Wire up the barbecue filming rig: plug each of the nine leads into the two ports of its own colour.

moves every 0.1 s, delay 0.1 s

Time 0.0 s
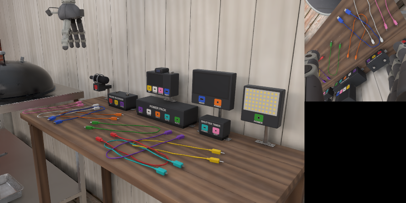C514 R409509551500600500501500600152t500408676i530590678m500590678r470590678e355425469

hold
B500500496
B500500486
B500500472
R501500499 B500500459
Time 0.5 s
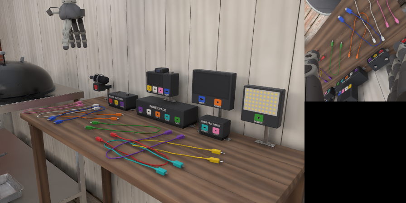C514 R411509548500600500504500600152t500408676i530590678m500590678r470590678e355425468

R501500498 B500500448
B500500439
B500500432
R501500499 B500500429
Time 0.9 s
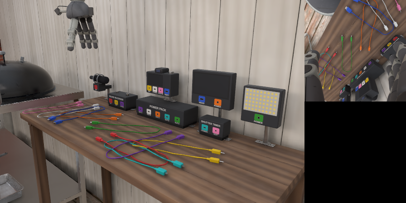C514 R426509529500600500521500598152t500408676i530590678m500590678r470590678e356425461

B500500427
B500500429
B500500433
B500500441
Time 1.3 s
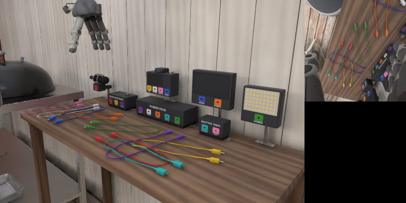C514 R440509502500600500542500591152t500408676i530590678m500590678r470590678e357425451

B500500449
R499499501 B500500460
B500500472
B500500487
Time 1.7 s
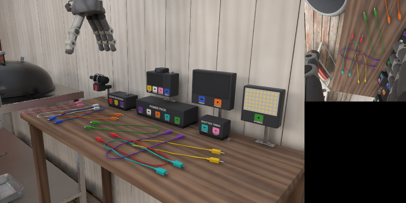C514 R445509483500600500555500584152t500408676i530590678m500590678r470590678e356425444

R500500502 B503500497
B511500501
B523500501
B534500500
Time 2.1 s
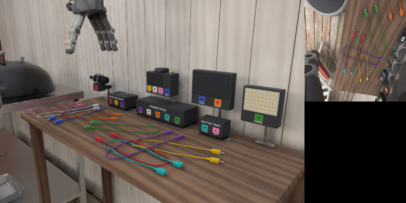C514 R448508480500600500556500583152t500408676i530590678m500590678r470590678e357425442

B543500500
B550500500
B557500500
B562500500
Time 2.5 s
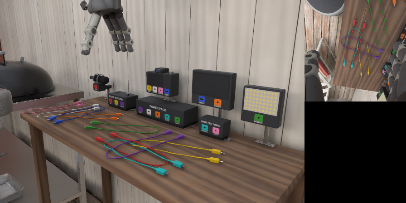C514 R465509469500600500556500583152t500408676i530590678m500590678r470590678e372425432

B564500500
B564500499
B563500499
B560500500
